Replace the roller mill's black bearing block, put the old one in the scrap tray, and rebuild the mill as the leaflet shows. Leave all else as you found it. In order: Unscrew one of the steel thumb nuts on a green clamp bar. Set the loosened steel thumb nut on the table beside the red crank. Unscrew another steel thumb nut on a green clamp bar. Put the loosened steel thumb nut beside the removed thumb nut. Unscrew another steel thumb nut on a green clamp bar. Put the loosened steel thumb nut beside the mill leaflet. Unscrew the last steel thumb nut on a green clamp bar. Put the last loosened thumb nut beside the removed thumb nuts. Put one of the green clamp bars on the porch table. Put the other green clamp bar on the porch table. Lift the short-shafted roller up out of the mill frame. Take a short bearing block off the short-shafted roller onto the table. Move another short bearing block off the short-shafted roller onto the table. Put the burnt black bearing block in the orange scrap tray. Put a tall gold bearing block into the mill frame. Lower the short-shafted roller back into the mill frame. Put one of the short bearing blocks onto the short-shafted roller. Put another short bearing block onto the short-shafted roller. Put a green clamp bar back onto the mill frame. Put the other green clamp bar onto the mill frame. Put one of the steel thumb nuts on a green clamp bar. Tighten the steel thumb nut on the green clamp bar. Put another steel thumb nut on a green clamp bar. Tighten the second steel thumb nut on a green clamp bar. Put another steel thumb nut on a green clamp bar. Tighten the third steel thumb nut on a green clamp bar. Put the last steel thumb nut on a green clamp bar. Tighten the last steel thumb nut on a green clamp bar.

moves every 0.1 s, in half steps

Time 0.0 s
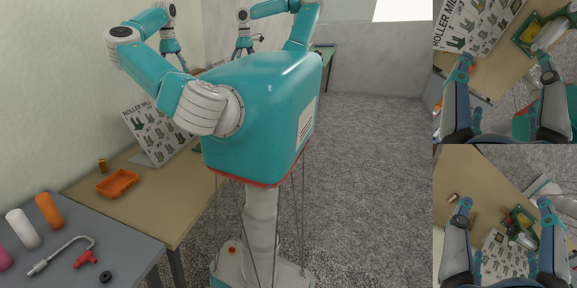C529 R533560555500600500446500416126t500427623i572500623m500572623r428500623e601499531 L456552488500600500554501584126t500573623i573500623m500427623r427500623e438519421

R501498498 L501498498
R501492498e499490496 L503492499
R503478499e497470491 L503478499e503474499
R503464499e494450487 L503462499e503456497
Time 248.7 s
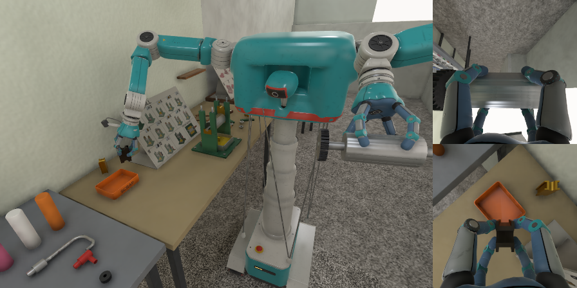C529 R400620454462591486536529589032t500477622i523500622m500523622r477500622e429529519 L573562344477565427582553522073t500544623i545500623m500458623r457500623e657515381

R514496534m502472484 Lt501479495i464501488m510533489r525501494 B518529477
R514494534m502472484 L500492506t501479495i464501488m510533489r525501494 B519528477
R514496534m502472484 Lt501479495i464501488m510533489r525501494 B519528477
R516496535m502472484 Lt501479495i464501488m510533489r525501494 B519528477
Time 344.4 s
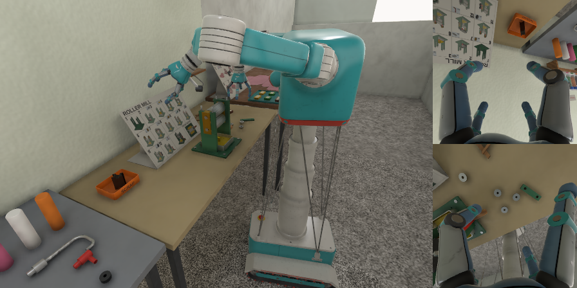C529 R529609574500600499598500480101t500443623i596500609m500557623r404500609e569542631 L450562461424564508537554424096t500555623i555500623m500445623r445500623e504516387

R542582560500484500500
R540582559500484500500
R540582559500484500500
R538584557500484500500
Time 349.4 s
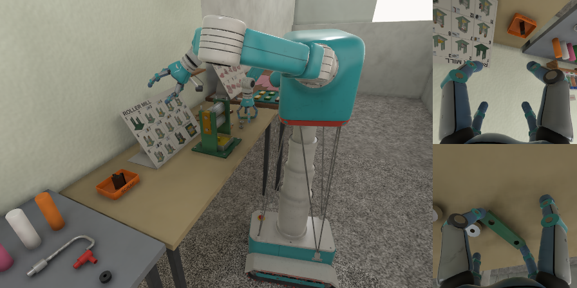C529 R543651596500600500600500503083t500451623i576500622m500548623r422500621e587556635 L450562461424564508537554424096t500555623i555500623m500445623r445500623e504516387

R501480498500502500500
R501458496500504500500
R497430491502508501500
R492410480502510501500
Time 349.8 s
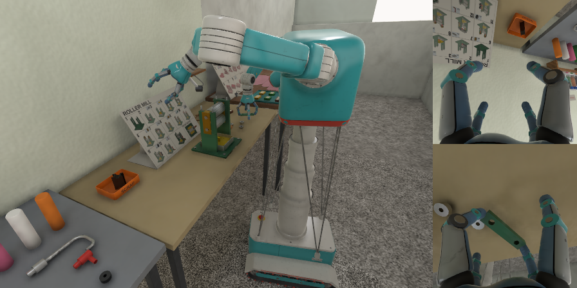C529 R543642595500600500600500499083t500451623i576500622m500548623r422500621e588552636 L450562461424564508537554424096t500555623i555500623m500445623r445500623e504516387

R481402467502510501500
R475402454500512500500e472466497
R471408447500512500500e455476490
R466412443502512501500e445484487
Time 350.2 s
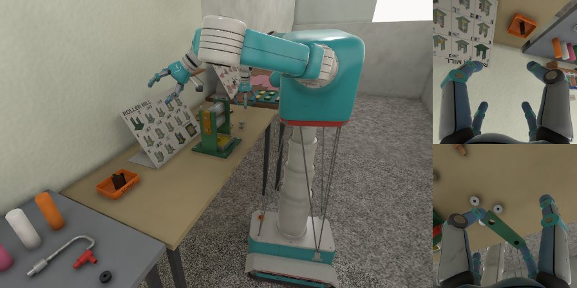C529 R537622586499600501600501491083t500451623i576500622m500548623r422500621e583544635 L450562461424564508537554424096t500555623i555500623m500445623r445500623e504516387

R465412440502512501500e438486482
R465414440500512500500e435478479
R465416438500510500500e431478473
R465416438500510500500
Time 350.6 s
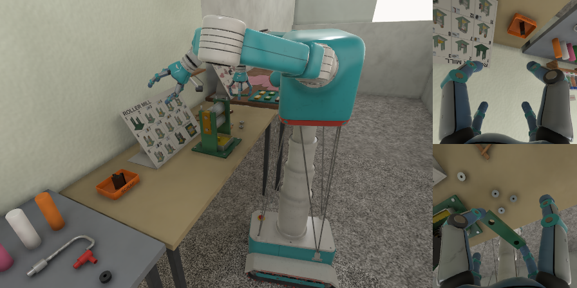C529 R529604573499600501598501482083t500451623i576500622m500548623r422500621e569540631 L450562461424564508537554424096t500555623i555500623m500445623r445500623e504516387

R461422433500512500500
R456432427502512501500
R451446417502512501500
R449462412500512500500
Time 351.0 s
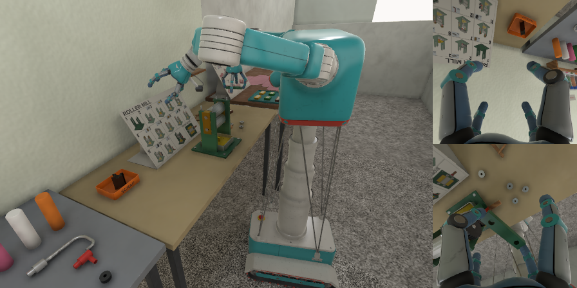C529 R518589557499600502596501473083t500451623i576500622m500548623r422500621e551537620 L450562461423564508537554424096t500555623i555500623m500445623r445500623e504516387

R445476409500512500500
R444488406502512501500
R443492404499512502500
R445494404499512502500
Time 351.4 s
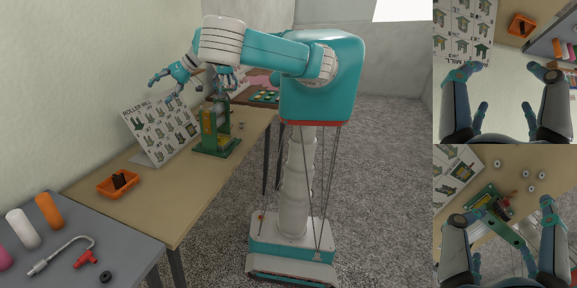C529 R506586537500600503594501465083t500451623i576500622m500548623r422500621e534537601 L450562461424564508537554424096t500555623i555500623m500445623r445500623e504516387

R446494407499512502500
R446494407499512502500
R445494404501512503500
R446496407501510503500
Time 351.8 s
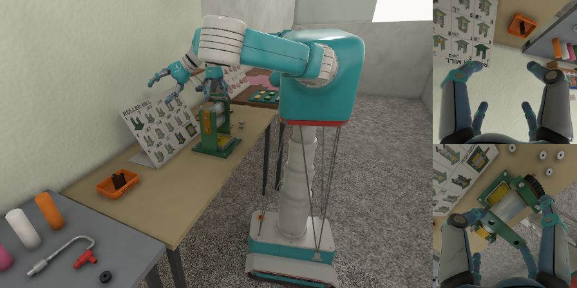C529 R493586517500600503590502456083t500451623i576500622m500548623r422500621e524536579 L450562461424564508537554424096t500555623i555500623m500445623r445500623e504516387

R454506422499508502500
R465518440499508502500
R479524466
R492524485
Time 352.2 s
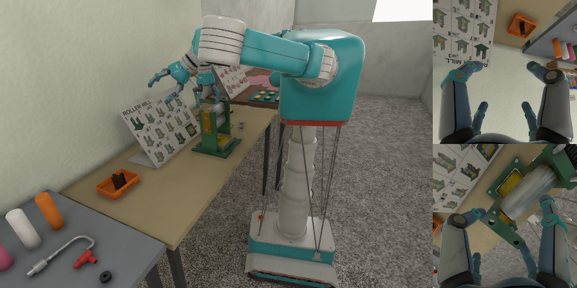C529 R485589504499600504587502452083t500451623i576500622m500548623r422500621e522537564 L450562461424564508537554424096t500555623i555500623m500445623r445500623e504516387

R501514498
hold
R502498501
hold
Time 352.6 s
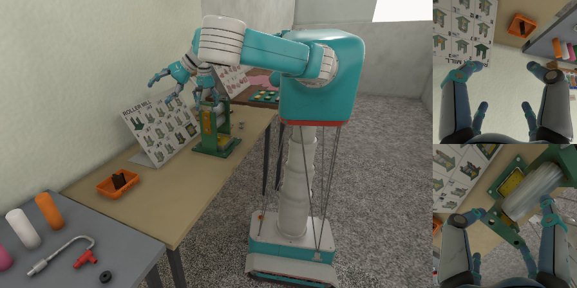C529 R484591504499600504588503452083t500451623i576500622m500548623r422500621e521538563 L450562461424564508537554424096t500555623i555500623m500445623r445500623e504516387

hold
hold
hold
hold
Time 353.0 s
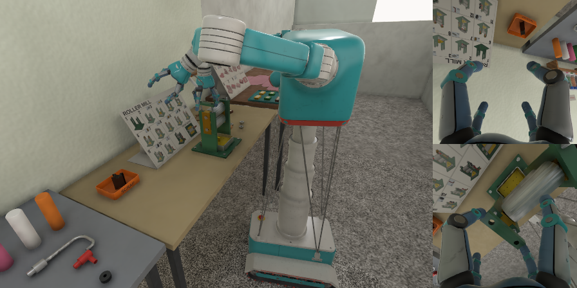C529 R484591504499600504588503452083t500451623i576500622m500548623r422500621e521538563 L450562461424564508537554424096t500555623i555500623m500445623r445500623e504516387

R502498501498500499500
R502498501494500498500
R504500499492500498500
R504502499494500500500
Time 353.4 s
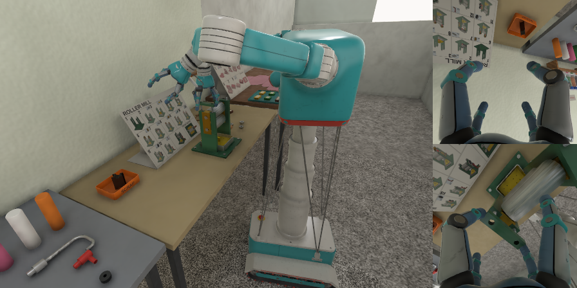C529 R485592503500600500588500452083t500451623i576500622m500548623r422500621e522539565 L450562461424564508537554424096t500555623i555500623m500445623r445500623e504516387

hold
R500500500500500500500
R500502500
R502504501
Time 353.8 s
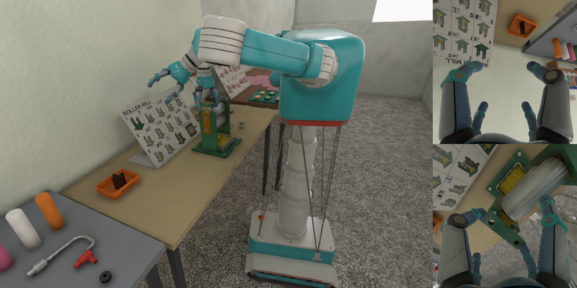C529 R484593503500600499588500452083t500451623i576500622m500548623r422500621e522540565 L450562461424564508537554424096t500555623i555500623m500445623r445500623e504516387

R502506501
R503506499
R503506499
R503508499
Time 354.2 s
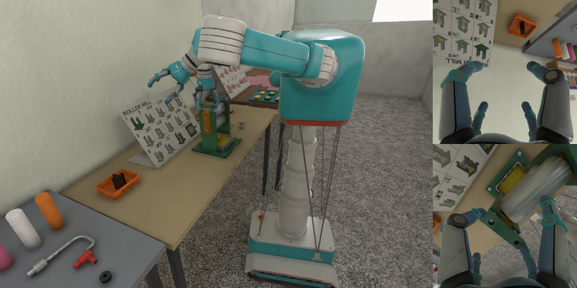C529 R484594503500600499588500452083t500451623i576500622m500548623r422500621e522541565 L450562461424564508537554424096t500555623i555500623m500445623r445500623e504516387

R503510499
R503508499
R502508501
R502508501
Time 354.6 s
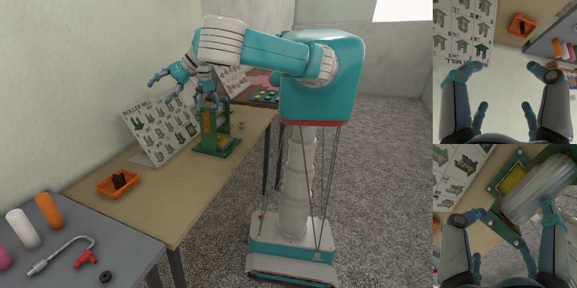C529 R485596503500600499588500452083t500451623i576500622m500548623r422500621e522542565 L450562461424564508537554424096t500555623i555500623m500445623r445500623e504516387

R502508501
R503508499
R503506499
hold
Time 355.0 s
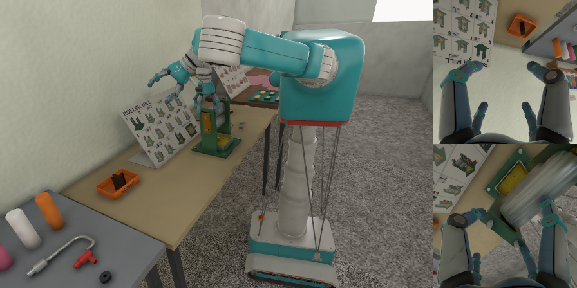C529 R485599503500600499588500452083t500451623i576500622m500548623r422500621e522543565 L450562461424564508537554424096t500555623i555500623m500445623r445500623e504516387

hold
hold
Rt500504500m500493500
Rt500501500m500500501
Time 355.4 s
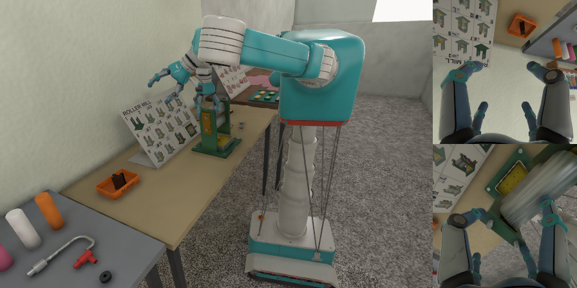C529 R485599503500600499588500452084t500451623i576500622m500548623r422500621e522543565 L450562461424564508537554424096t500555623i555500623m500445623r445500623e504516387

Rt500499500m500502500
Rt500497501m500503500
Rt500497500
hold
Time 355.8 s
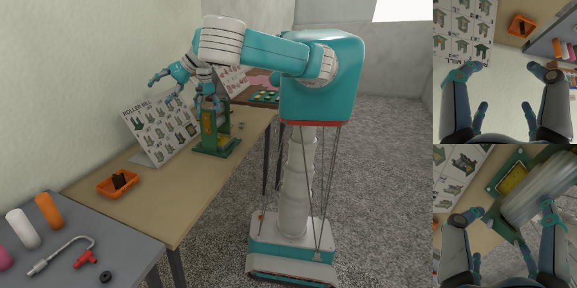C529 R485599503500600499588500452089t500448624i576500622m500551623r422500621e522543565 L450562461424564508537554424096t500555623i555500623m500445623r445500623e504516387

Rt500497500i510500495m500506500r491500495
Ri514500492r489500493
Rt500498500i514500491r489500493
Rt500499500i509500493r490500493
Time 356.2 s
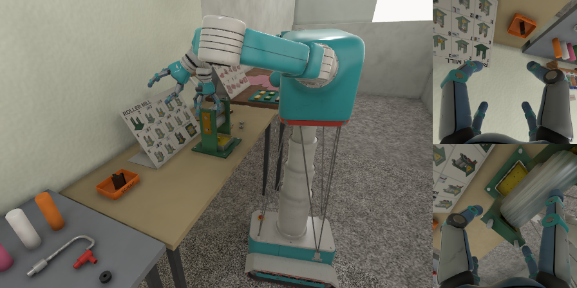C529 R485599503500600499588500452097t500445624i587500616m500555623r415500617e522543565 L450562461424564508537554424096t500555623i555500623m500445623r445500623e504516387

Rt500499500i507500494r491500493
R502490501t500499500i505500495
R502474501i506500495
R502464501r497500497
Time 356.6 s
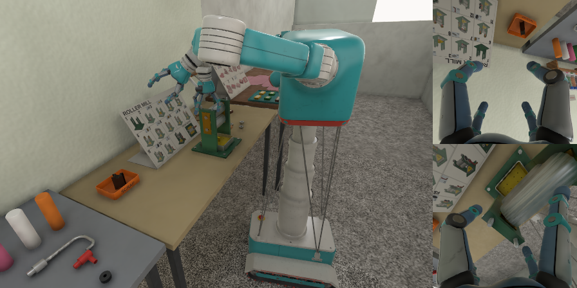C529 R485597504500600499588500452099t500444624i593500612m500556623r406500611e522542566 L450562461424564508537554424096t500555623i555500623m500445623r445500623e504516387

R503464499i503500497
R503474499t500499500
Ri501500499r498500498
Ri503500497
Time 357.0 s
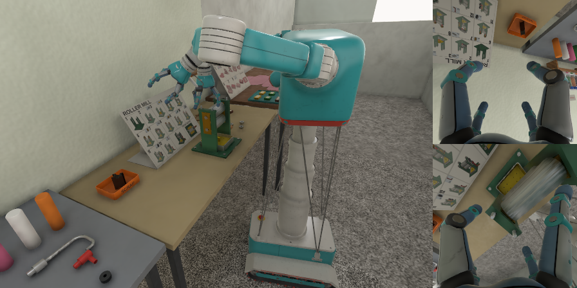C529 R485592503500600499588500452100t500443624i593500611m500556623r406500610e522539565 L450562461424564508537554424096t500555623i555500623m500445623r445500623e504516387

Ri503500497
Ri503500497
Rt500499500i502500498m500501500r499500499
Rt500495501i497500503m500505501r504500503
Rt500490501i488500508m500511501r512500508
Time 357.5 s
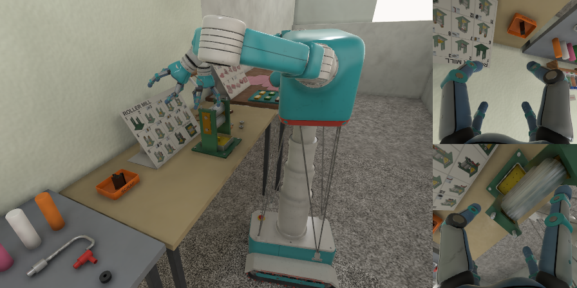C529 R485592503500600499588500452106t500440624i592500612m500560624r410500614e522539565 L450562461424564508537554424096t500555623i555500623m500445623r445500623e504516387

Rt500487500i482500511m500514500r517500510
Rt500490499i483500509m500511499r515500507
Rr508500503
Rt500498499
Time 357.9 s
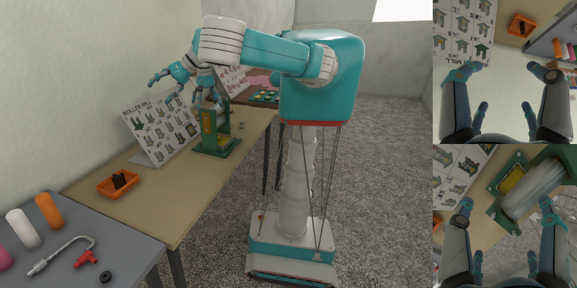C529 R485592503500600499588500452126t500428623i574500622m500573623r428500624e522539565 L450562461424564508537554424096t500555623i555500623m500445623r445500623e504516387

hold
hold
R503488503500494500500t500508500i491500501m500491500r508500500
R506478508500486500500t500512500i487500500m500488500r512500500
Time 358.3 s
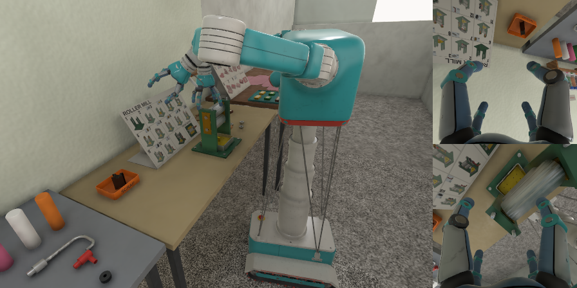C529 R485590504500600499589500454122t500432623i568500624m500568624r432500624e522539566 L450562461424564508537554424096t500555623i555500623m500445623r445500623e504516387

R514476521500476500500t500511500i488500500m500489500r511500500
R524482537500468500500t500508499i490500499m500490499r510500499
R533492553500464500500t500506500i489500500m500489500r510500500
R537498560500464500500t500505500i489500500m500489500r511500500
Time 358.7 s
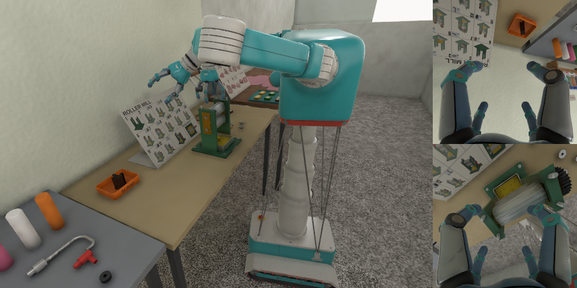C529 R490588513500600499597500476097t500443623i554500623m500554623r446500623e523537575 L450562461424564508537554424096t500555623i555500623m500445623r445500623e504516387

R539500563502464501500t500505500i488500500m500488500r511500500
R539500563502462501500t500507500i488500500m500489500r511500500
R540500564500462500500t500508500i488500500m500488500r511500500
R540502564500464500500t500509500i488500500m500488500r512500500
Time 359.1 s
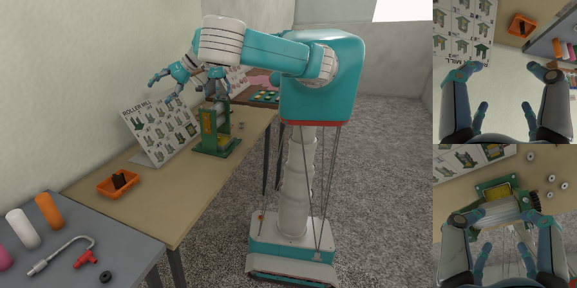C529 R499588526499600499600501504075t500452623i540500623m500541623r459500624e528538590 L450562461424564508537554424096t500555623i555500623m500445623r445500623e504516387

R539502563502464501500t500508500i488500500m500488500r512500500
R537500562503462499500t500509500i489500500m500488500r512500500
R539500563501462498500t500512500i494500500m500494500r506500500
R540502564500464500500t500512500i496500500m500495500r505500500
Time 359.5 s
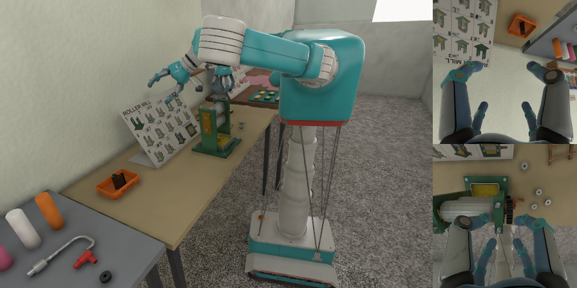C529 R507588540500600499595501532052t500464623i529500623m500529623r470500624e536538604 L450562461424564508537554424096t500555623i555500623m500445623r445500623e504516387

R539502563500464500500t500506500m500498499r503500499
R537504560503462499500t500503499i492500498m500492498r509500498
R536508558503462499500t500503500i499500500m500499500r501500500
R535514555500464500500t500503499i497500499m500497499r503500499
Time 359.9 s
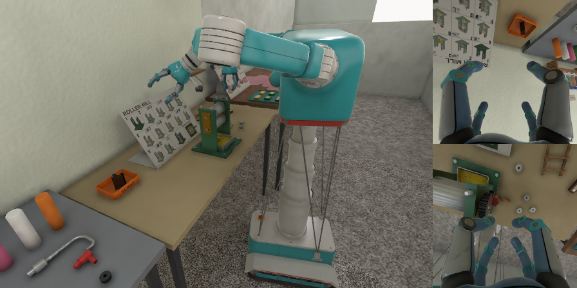C529 R515590553500600500582500557041t500470623i525500623m500525623r475500623e546538616 L450562461424564508537554424096t500555623i555500623m500445623r445500623e504516387

R531522552500464500500t500507499i493500498m500493498r507500498
R530530550500464500500t500501500i501500500m500501500r499500500
R528536545500462500500t500501501i504500501m500504501r496500501
R525542540502462501500t500499501
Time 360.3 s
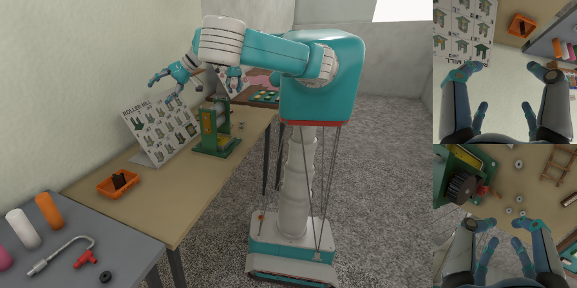C529 R521597563500600499564501577039t500473623i525500623m500525622r475500623e557541624 L450562461424564508537554424096t500555623i555500623m500445623r445500623e504516387

R524550537502464501500
R521554534501464498500
R519558531500462500500
R519560531500464500500
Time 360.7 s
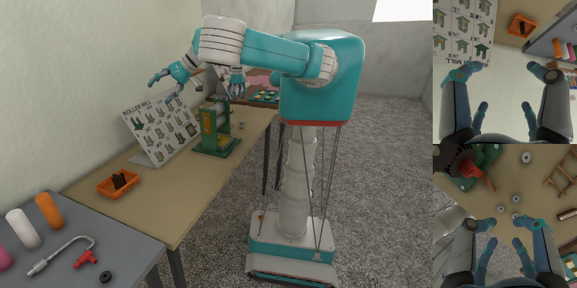C529 R525610570500600500540500592041t500473623i527500623m500527623r473500623e565545629 L450562461424564508537554424096t500555623i555500623m500445623r445500623e504516387

R519562531500464500500
R519562531502464501500
R520562530502462501500
R518562529500462500500
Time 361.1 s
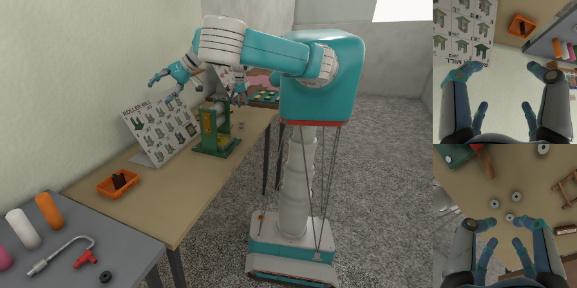C529 R529622576500600500517500599041t500473623i527500623m500527623r473500623e571550631 L450562461424564508537554424096t500555623i555500623m500445623r445500623e504516387

R518562529500462500500e524510510
R517560526499464502500
R513558523499464502500
R512560521500464500500
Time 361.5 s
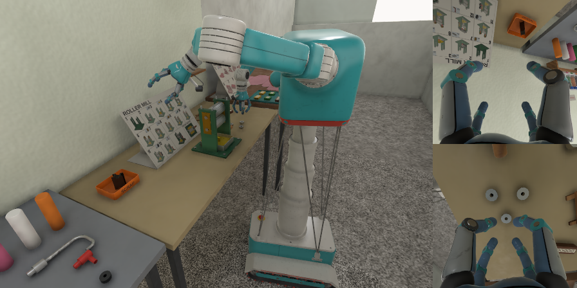C529 R533637583500600500486500599041t500473623i527500623m500527623r473500623e576553633 L450562461424564508537554424096t500555623i555500623m500445623r445500623e504516387

R508558513500468500500
R506554508502474501500
R503540505502480501500
R502524501500488500500
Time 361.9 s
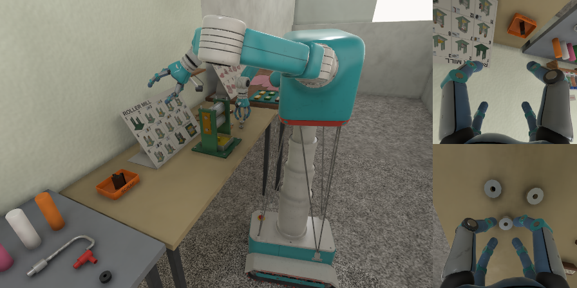C529 R534647585500600500468500595041t500473623i527500623m500527623r473500623e576558632 L450562461424564508537554424096t500555623i555500623m500445623r445500623e504516387

R503510499500494500500
hold
hold
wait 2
R498510499t500502499i497500499m500498499r502500499
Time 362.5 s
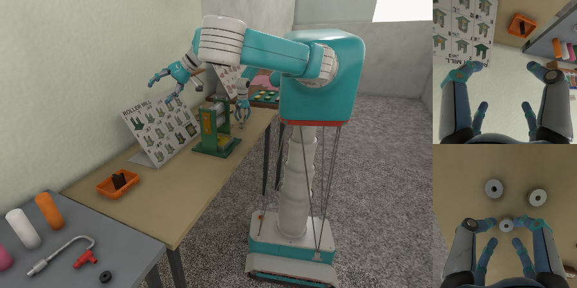C529 R534648585500600500467500594041t500473623i527500623m500527623r473500623e576559631 L450562461424564508537554424096t500555623i555500623m500445623r445500623e504516387

R496522501t500506498i491500497m500492497r509500497
R498526499t500502500i497500500m500498500r503500500
R498522499t500506499i492500498m500492498r508500498
R500512500t500498501i503500502m500503502r497500502
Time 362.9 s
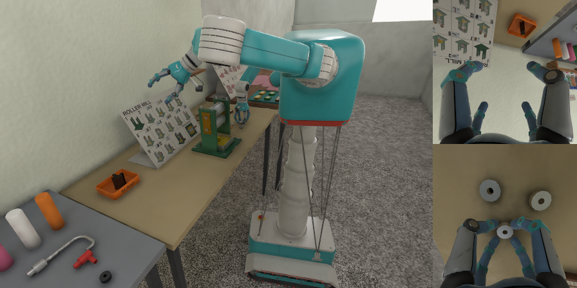C529 R533653585500600500467500594032t500477622i522500622m500523622r478500622e575562630 L450562461424564508537554424096t500555623i555500623m500445623r445500623e504516387

hold
Rm500504502
Rt500504501i496500501m500497501r504500501
Rt500504500i495500500r505500500
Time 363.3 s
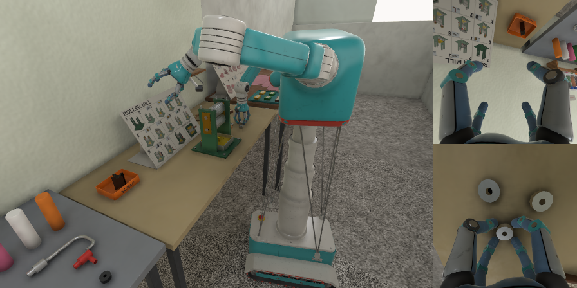C529 R534654585500600500467500594035t500476623i524500624m500524623r476500624e575563630 L450562461424564508537554424096t500555623i555500623m500445623r445500623e504516387

Rt500505500i494500500m500495500r506500500
Ri497500499m500496499r503500499
Rt500505498i493500497m500493497r507500497
Rt500508496i487500494m500488494r513500494
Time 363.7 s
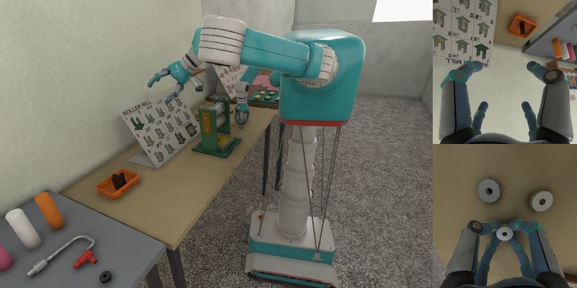C529 R534654585500600500467500594023t500481623i518500623m500518622r482500623e575563630 L450562461424564508537554424096t500555623i555500623m500445623r445500623e504516387

Rt500509496i486500493m500487494r514500493
hold
Ri486500494r513500494
Rt500508496i486500493r514500494
Rt500509496r514500493
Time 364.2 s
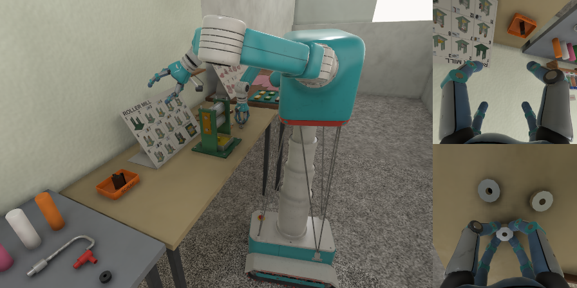C529 R534654585500600500467500594021t500482622i517500622m500517622r483500622e575563630 L450562461424564508537554424096t500555623i555500623m500445623r445500623e504516387

Ri485500493m500488494
Rm500487494r515500493
R501490498499498502500i484500492r515500492
R503474499499496502500t500510495r516500492
R501452498500488500500m500486493
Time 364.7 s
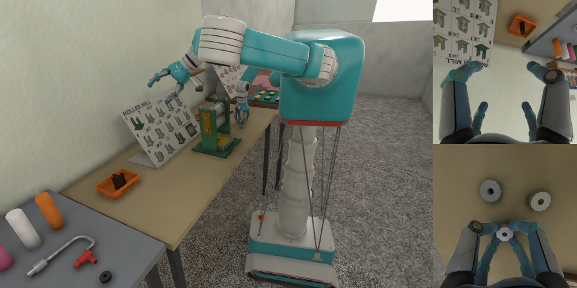C529 R534651585499600500465500594021t500482622i517500622m500517622r483500622e575561631 L450562461424564508537554424096t500555623i555500623m500445623r445500623e504516387

R499432497500478500500i483500491
R497420491500468500500
R492412485502464501500t500511495m500485493r517500491
R486414479502464501500i482500491
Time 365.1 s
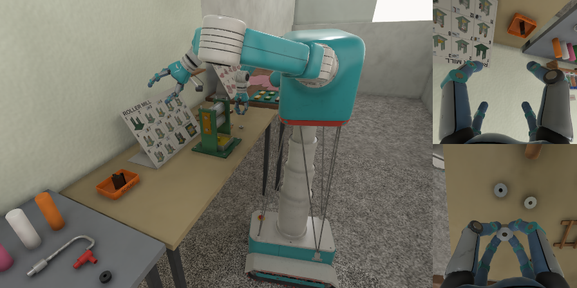C529 R532635583499600500447500585021t500483622i517500622m500517622r483500622e575552632 L450562461423564508537554424096t500555623i555500623m500445623r445500623e504516387

R482416471501464498500m500484492r518500490e474454496
R481418467501464498500i482500490
R478420464500464500500
R476420463500464500500
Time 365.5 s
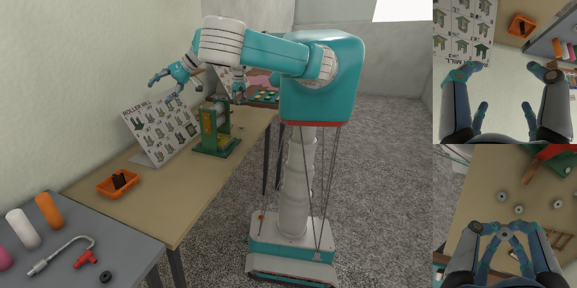C529 R527618576500600500426500567021t500483622i517500622m500517622r483500622e569543631 L450562461424564508537554424096t500555623i555500623m500445623r445500623e504516387

R476418463502464501500
R477420461502464501500
R475422460501464498500
R474428458501464498500
